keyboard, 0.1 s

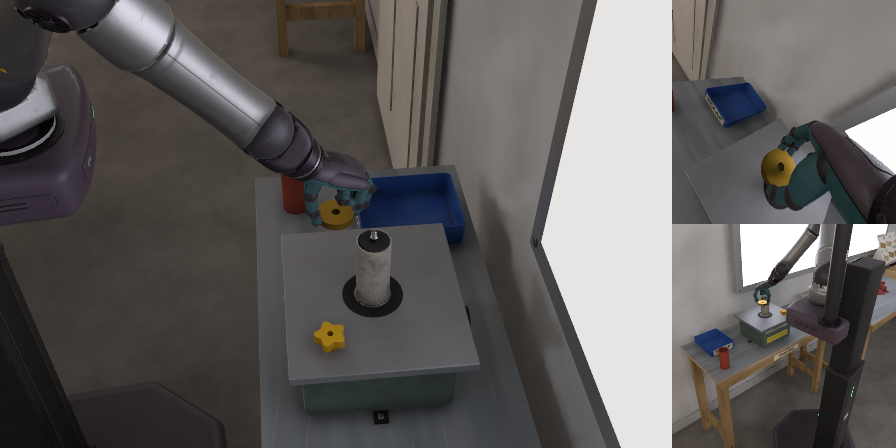R -10 821 887, 0 100 0, 87 0 49, 47, tips 15 13 124, 24 75 125, 6 75 125, -10 42 56, -22 42 51. Camera 1098, -1 69 72, 100 1 0

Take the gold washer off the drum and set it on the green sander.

> a6 f18 w6 e4 x15
